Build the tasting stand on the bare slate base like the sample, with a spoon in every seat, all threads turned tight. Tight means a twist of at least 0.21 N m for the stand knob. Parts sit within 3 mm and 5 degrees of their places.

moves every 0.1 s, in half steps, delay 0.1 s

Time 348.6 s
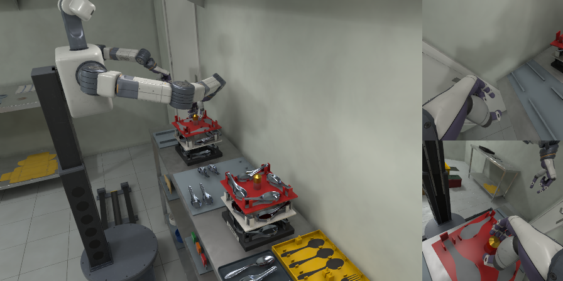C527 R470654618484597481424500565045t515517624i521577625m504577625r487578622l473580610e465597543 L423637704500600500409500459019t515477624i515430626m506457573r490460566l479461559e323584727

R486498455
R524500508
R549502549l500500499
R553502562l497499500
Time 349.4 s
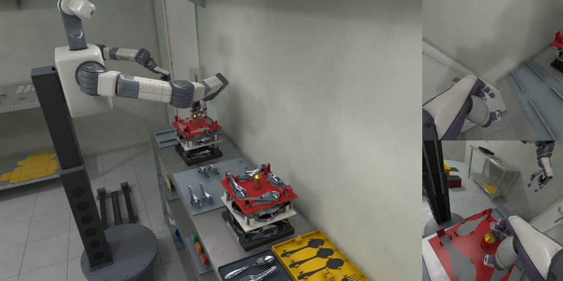C527 R474654622484597481424500565046t515517624i521578625m504577625r487578622l472580609e465597548 L423637704500600500409500459019t515477624i515430626m506457573r490460566l479461559e323584727

R440500423e503494395
R449498417e496496398
R487500458
R524500508
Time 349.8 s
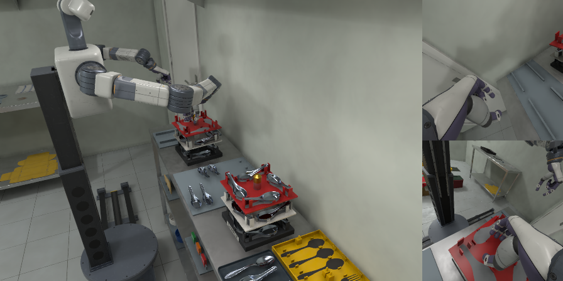C527 R465653609484597482424500565045t515517624i521577625m504577625r487578622l472580609e465597533 L423636704500600500409500459019t515477624i515430626m506457573r490460566l479461559e323584727

R547502547
R550500560
R534500555
R509500542
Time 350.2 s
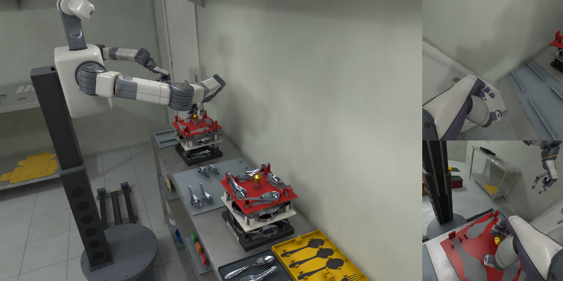C527 R472653617484597481424500565047t515517624i521577625m505580626r487579622l473580609e465597540 L423637704500600500409500459019t515477624i515430626m506457573r490460566l479461559e323584727

R495500524
R489500514
hold
hold
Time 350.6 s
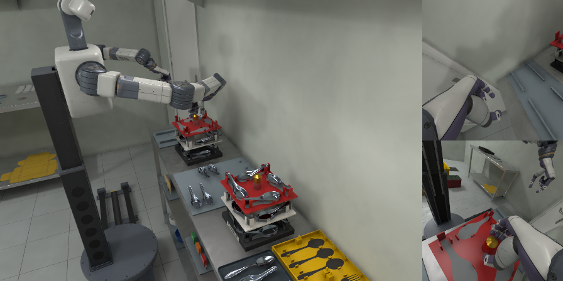C527 R472654622484597482424500565045t515517624i521577625m504577625r487578622l472580609e465598546 L423637704500600500409500459019t515477624i515430626m506457573r490460566l479461559e323584727

hold
hold
hold
R498500499t500504500i500495500m500495500r501495500l500495500
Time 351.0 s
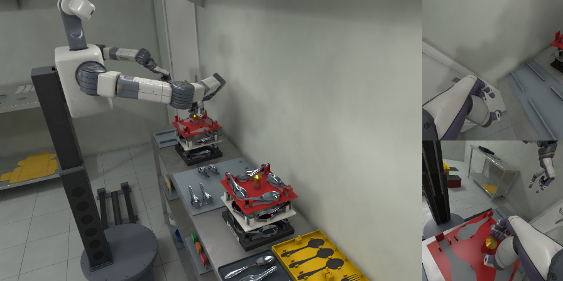C527 R472654622484597482424500565045t515517624i521577625m504577625r487578622l472580609e465598546 L423637704500600500409500459019t515477624i515430626m506457573r490460566l479461559e323584727

hold
Rt500504500i500495500m500495500r500495500l500495500
Rt500503500i500495500m500495500r500495500l500495500
Rt500503500i500496500m500495500r500495500l500495500
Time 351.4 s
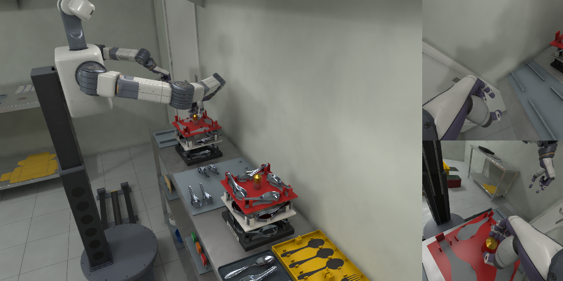C527 R471654622484597482424500565035t515521624i521571625m504571625r487572622l472574609e465598546 L423637704500600500409500459019t515477624i515430626m506457573r490460566l479461559e323584727

Rt500503500i500496500m500495500r500495500l500495500
Rt500503500i500496500m500495500r500495500l500495500
Rt500504500i500496500m500495500r500495500l500495500
Ri500496500m500495500r500495500l500495500
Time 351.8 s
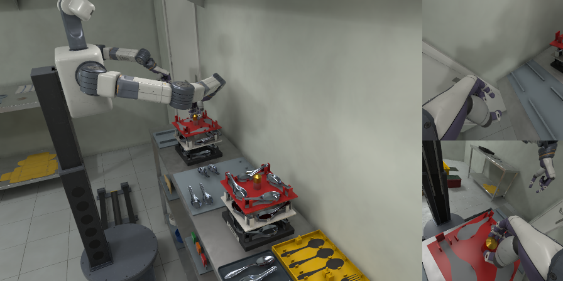C527 R471654622484597482424500565026t515524624i521566625m504565625r488565622l472567609e465598546 L423637704500600500409500459019t515477624i515430626m506457573r490460566l479461559e323584727

Rt500499500i500495500m499500500r500495500l500495500
Rt500506499i500497499m500498499
Rt501519495i499492497m500495498
Rt503529490i499487495m500492497
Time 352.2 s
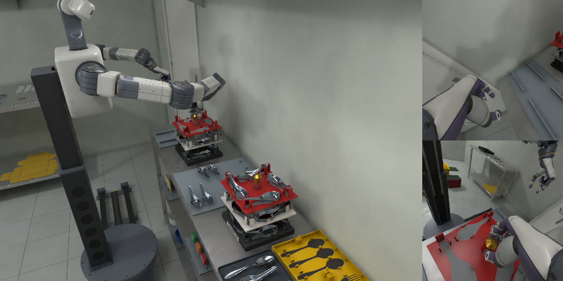C527 R471654622484597482424500565024t515525624i521565625m504564625r488561622l472563609e465598546 L423637704500600500409500459019t515477624i515430626m506457573r490460566l479461559e323584727

Rt502522493i499489496m500493497
Rt502521493i499487496m500491497r500498500l500498500
Rt502522493i499486496
Rm501491497
Rt502526491i500485495m501490496
Rt502529489i500483494m501489496
Rt502528490i499484495m501490496
Rt501521493i499488496m501492497
hold
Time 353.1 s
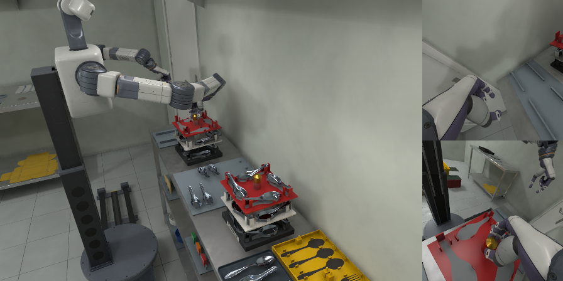C527 R471654622484597482424500565021t516528624i521564625m504564625r488558622l473560609e465598546 L423637704500600500409500459019t515477624i515430626m506457573r490460566l479461559e323584727

R500500500500510500500
R500500500500528500500e502496467
R501500498500542500500
R501500498500550500500t502523492i499487496m500491497
R503500500500550500500t504526491i498486496m500489496
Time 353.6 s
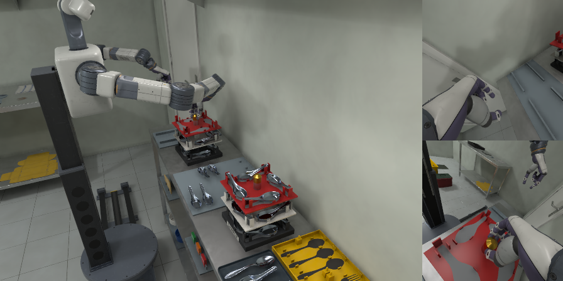C527 R471654622481597484435500576021t514528624i522564625m505565626r488558622l473560609e465597541 L423637704500600500409500459019t515477624i515430626m506457573r490460566l479461559e323584727

R503500500500552500500t506529489i498484495m500487495
R503500500500552500500t507530488i498483494e496494442
R503500500501552498500t508530488
R503500500500544500500
